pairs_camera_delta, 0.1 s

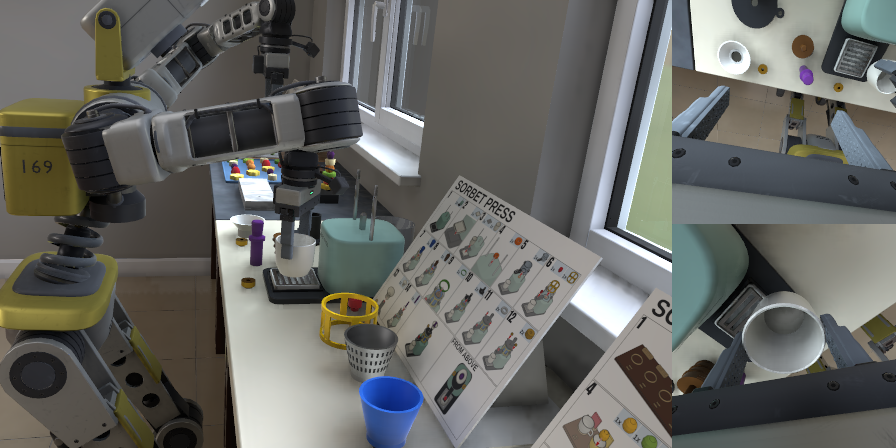R -76 40 1140, -8 95 30, -31 26 -92, 75. L -137 -244 1304, -7 95 30, 21 30 -93, 110. Base. Camera 497, 8 -95 -30

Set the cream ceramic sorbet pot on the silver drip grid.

R: position x=-1 y=-7 z=+45 rotation rx=+0.4 ry=+0.1 rz=-0.2 grip=-8 | L: rotation rx=-0.1 ry=+0.0 rz=+0.0 | base forward=+0 left=+0 turn_left=+0.0
